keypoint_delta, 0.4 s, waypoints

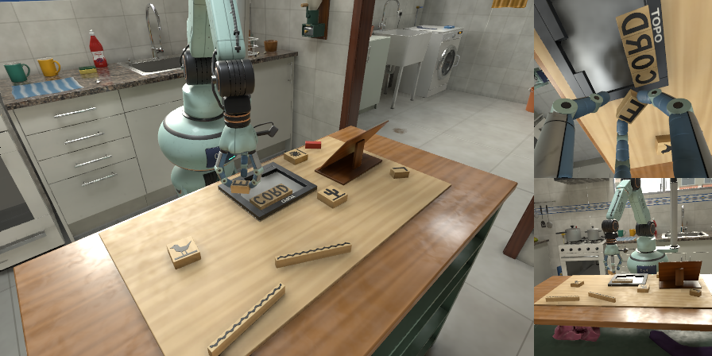R -72 410 656, 0 100 -1, -12 -1 -99, 46, tips 0 -30 146, 28 15 147, -28 15 147. Base. Camera 496, -1 53 85, 100 2 0

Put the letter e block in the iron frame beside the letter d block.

R602501543526500474474501527t500500500i476497492m525497492 B500500500
